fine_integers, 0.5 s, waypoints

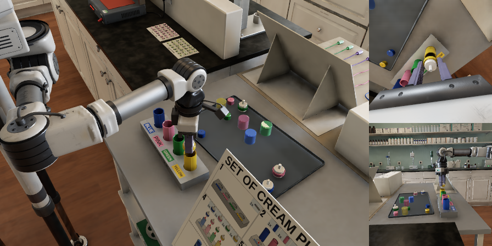R 538 -323 989, -1 0 -100, -57 -82 0, 34. Base. Camera 226 -892 1654, 34 66 -67, 87 -49 -3
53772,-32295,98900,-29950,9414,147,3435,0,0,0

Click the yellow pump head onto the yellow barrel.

53947,-32393,97100,-29992,9300,196,2522,16,58,-1
